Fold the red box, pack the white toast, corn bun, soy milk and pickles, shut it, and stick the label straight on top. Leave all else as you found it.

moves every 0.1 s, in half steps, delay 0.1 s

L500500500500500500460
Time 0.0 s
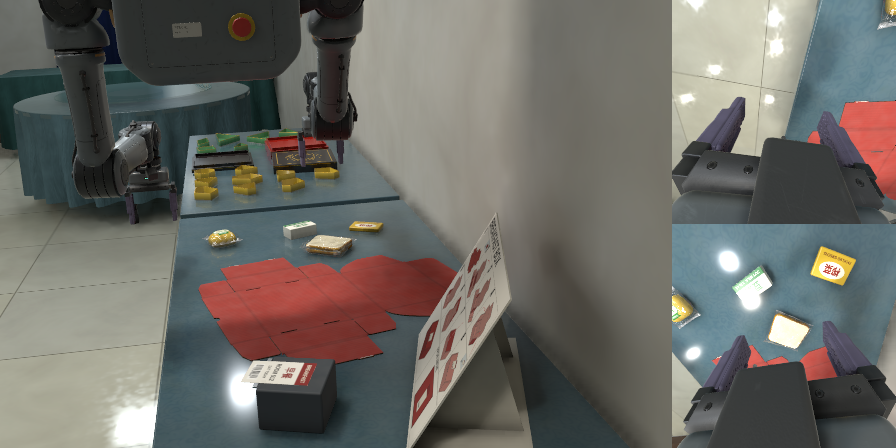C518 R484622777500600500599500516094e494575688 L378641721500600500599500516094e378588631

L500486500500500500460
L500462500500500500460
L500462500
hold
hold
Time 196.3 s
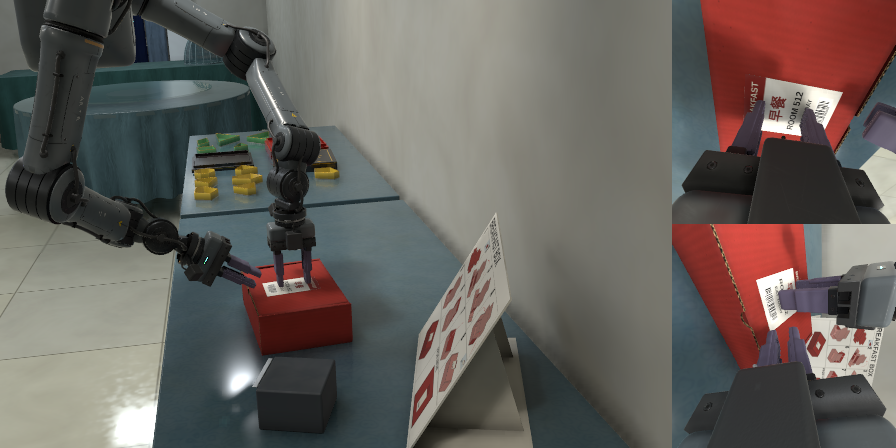C518 R453644619582553520552415512014e383573541 L469654635500600500403500476047e450538690

R519468423501500498540 L499508502
R517468429501500498540
R513472446500500500540 L499496502
R509474465500500500540 L497486501e507488505
R506472477500500500540 L482492497e504492505
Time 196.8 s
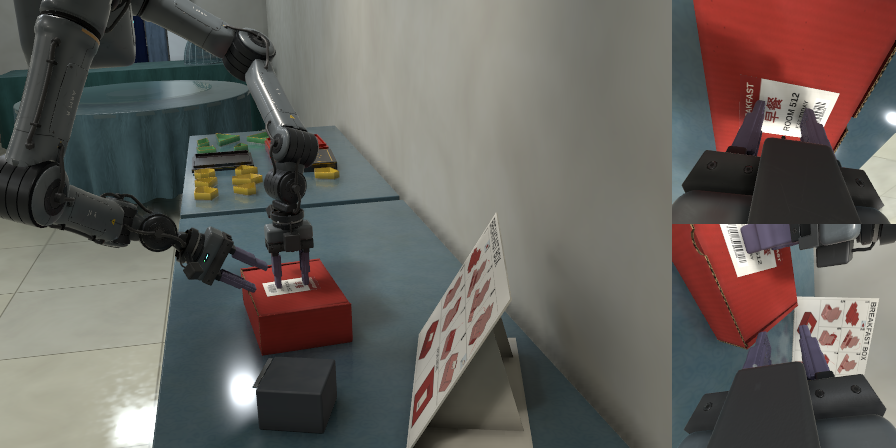C518 R457636603582553520552415513046e384569524 L469654635500600500403500476047e450538690

R506470477498502499540 L470504494
R504468476498502499527 L473512493
R505470479500500500500 L492510497
R506482487 L503506499
hold
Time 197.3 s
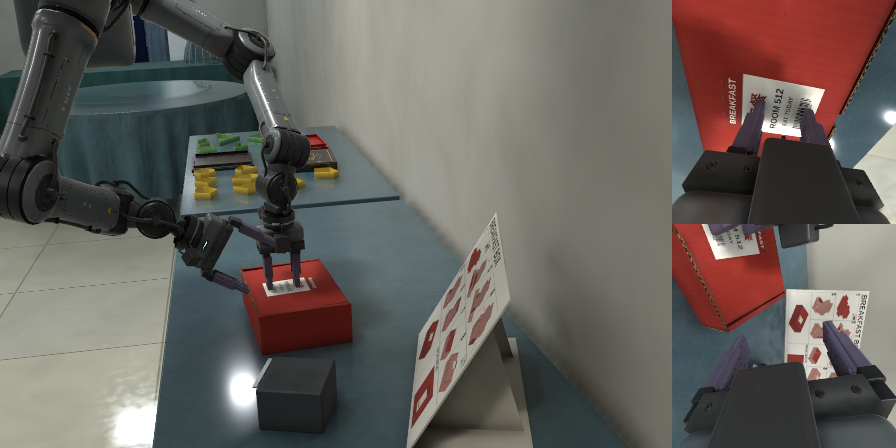C518 R458628597582553520552415513094e384565517 L465654634500600500403500476047e449538690

R500500500 L501488498
L499468504500500500540
L493448534500500500540
L485438567500500500540
L480434581500500500540e492446592
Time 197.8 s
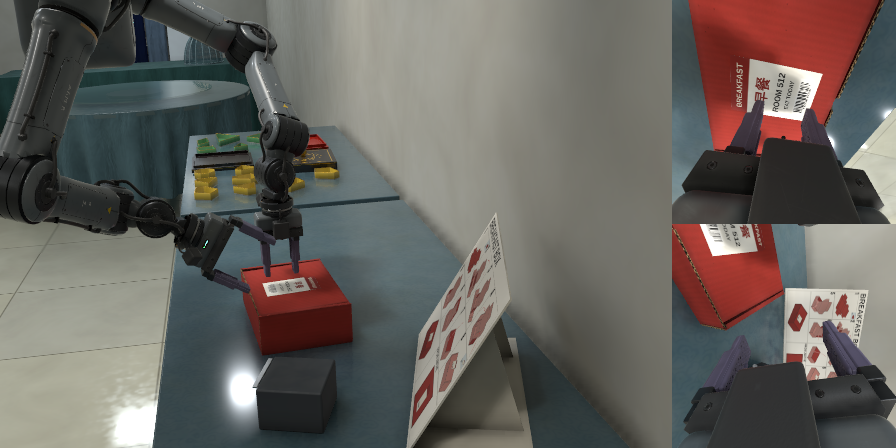C518 R458628596582553520552415513094e384565516 L463644641500600500403500476064e450532701

L479432580500500500530e487444589
L480434578e479446587
L482438575e473452578
L490462546e483468546
L495488514
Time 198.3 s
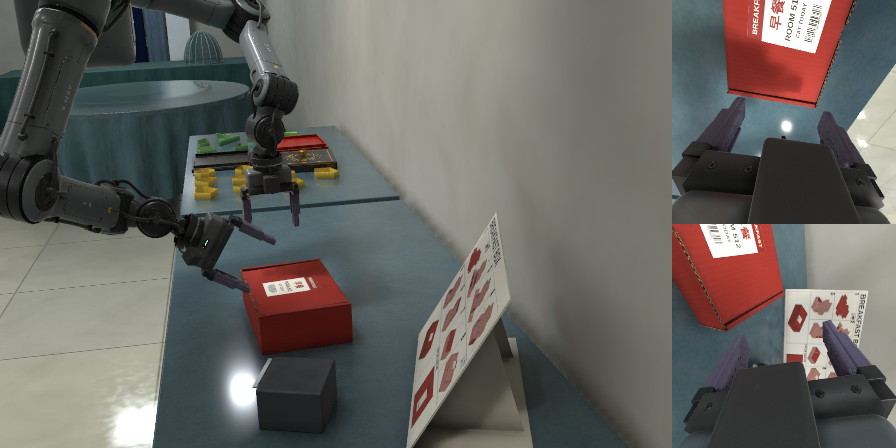C518 R458628597582553520552415513094e384565516 L458628661501600500403501476094e445519722

hold
hold
hold
hold
hold
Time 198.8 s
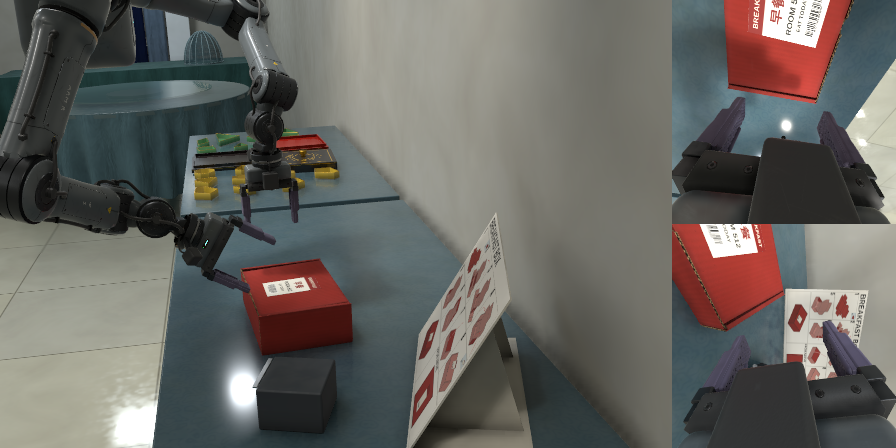C518 R458628597582553520552415513094e384565516 L458628661500600500403500476094e445519722

hold
hold
hold
hold
hold
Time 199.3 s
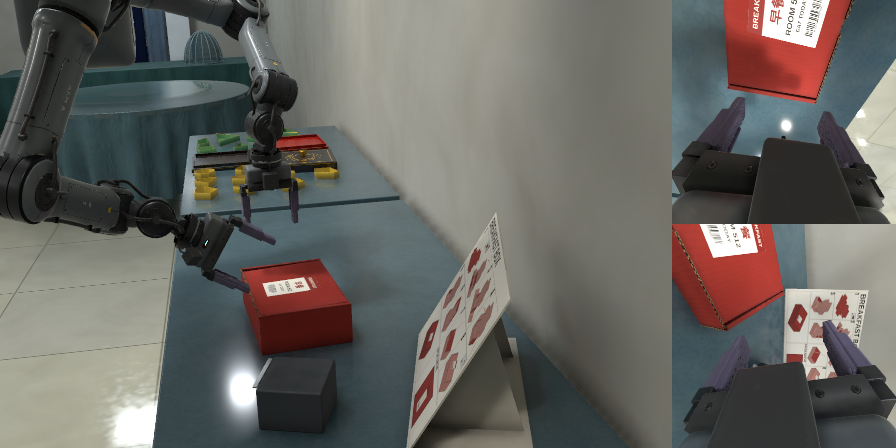C518 R458628597582553520552415513094e384565516 L458628661500600500403500476094e445519722

hold
hold
hold
hold
hold
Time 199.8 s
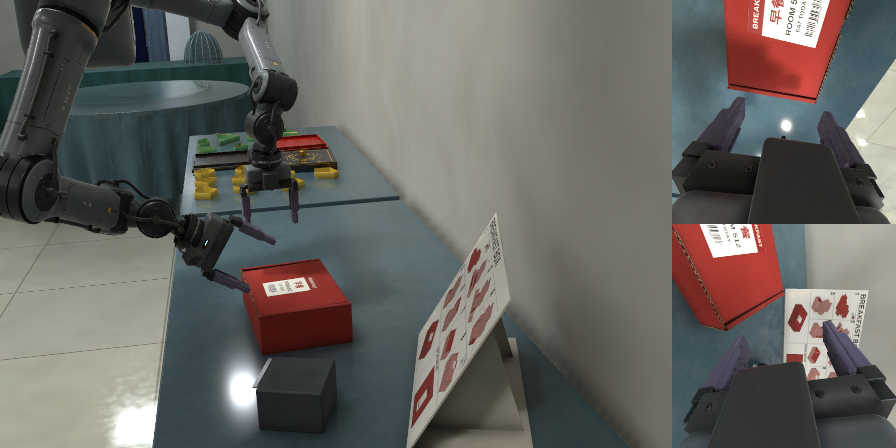C518 R458628597582553520552415513094e384565516 L458628661500600500403500476094e445519722

done
